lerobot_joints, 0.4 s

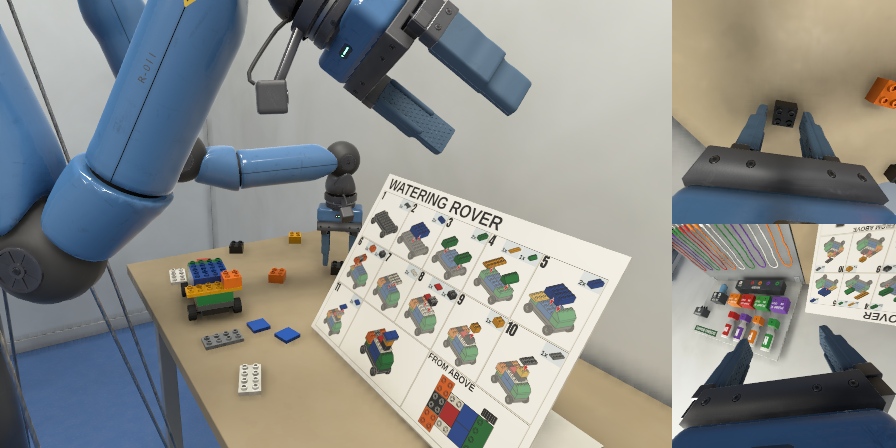R joints 4 12 141 0 -98 -32, 551 -249 410, 81 -6 -58, -25 86 -44, 94. L joints 18 10 83 0 -93 67, 480 348 32, 0 0 -100, -100 9 0, 47. Torso joints 741. Base. Camera 432 -645 449, 4 95 -32, 100 -3 3
{"right_j1.pos": 4.0, "right_j2.pos": 11.5, "right_j3.pos": 140.5, "right_j4.pos": -0.1, "right_j5.pos": -97.5, "right_j6.pos": -32.3, "right_grip.pos": 100, "left_j1.pos": 18.4, "left_j2.pos": 10.4, "left_j3.pos": 82.8, "left_j4.pos": 0.0, "left_j5.pos": -93.1, "left_j6.pos": 66.6, "left_grip.pos": 50, "t1.pos": 740.9, "forward.pos": 0.0, "left.pos": 0.0, "turn_left.pos": 0.0}

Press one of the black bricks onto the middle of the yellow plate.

{"right_j1.pos": 4.0, "right_j2.pos": 11.5, "right_j3.pos": 140.6, "right_j4.pos": -0.1, "right_j5.pos": -97.5, "right_j6.pos": -32.3, "right_grip.pos": 100, "left_j1.pos": 18.3, "left_j2.pos": 10.3, "left_j3.pos": 82.9, "left_j4.pos": 0.0, "left_j5.pos": -93.1, "left_j6.pos": 66.6, "left_grip.pos": 7, "t1.pos": 740.9, "forward.pos": -0.1, "left.pos": 0.0, "turn_left.pos": 0.0}
